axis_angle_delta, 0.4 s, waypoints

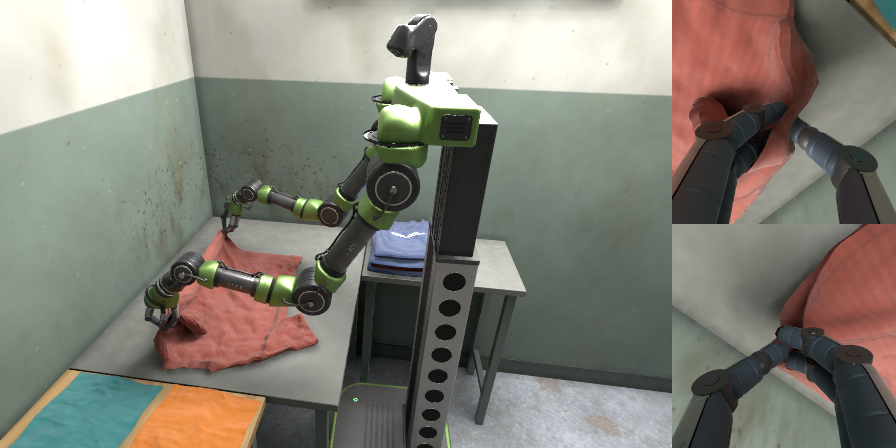R 745 -354 938, 37 15 -92, -77 61 -20, 0, tips 0 -4 144, 12 4 146, -12 7 146. L 719 235 933, 20 -15 -97, 90 41 13, 0, tips 0 6 145, 12 -6 147, -12 -6 147. Base. Camera 114 1119 1760, 10 -88 -46, -99 -12 2

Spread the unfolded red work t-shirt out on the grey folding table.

right position: 4.6 0.0 -3.5; rotation: -0.61 -0.63 0.48 1.9; thumb: 0.0 2.8 -2.0; index: 0.0 -2.4 -1.4; middle: 0.0 -2.4 -1.4
left position: 4.4 0.0 -4.1; rotation: 0.95 -0.19 -0.25 2.1; thumb: 0.0 -3.2 -2.1; index: 0.0 2.6 -1.5; middle: 0.0 2.6 -1.5
base: 0.0 0.0 0.0
